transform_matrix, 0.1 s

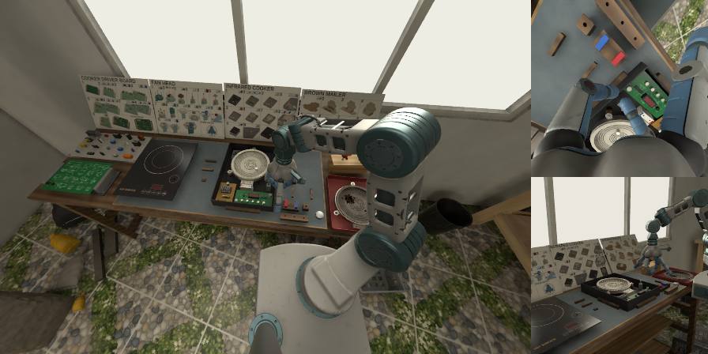R 413 128 130, -4 2 -100, 8 100 1, 10, tips 0 -15 155, 122 0 140, 0 14 153, -123 0 140. Base. Head 3 55. Camera 12 167 762, 57 3 -82, 5 -100 0
matrix: -0.996 0.077 -0.044 0.413 0.076 0.997 0.016 0.128 0.045 0.012 -0.999 0.130; gripper: 0.010; thumb: 0.000 -0.015 0.155; index: 0.122 0.000 0.140; middle: 0.000 0.014 0.153; ring: -0.123 0.000 0.140
base: 0.000 0.000 0.000
head: 0.054 0.961

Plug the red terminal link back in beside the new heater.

matrix: -0.996 0.077 -0.051 0.400 0.076 0.997 0.015 0.116 0.052 0.011 -0.999 0.130; gripper: 0.012; thumb: 0.000 -0.018 0.156; index: 0.123 0.000 0.139; middle: 0.000 0.017 0.155; ring: -0.123 0.000 0.138
head: 0.053 0.959
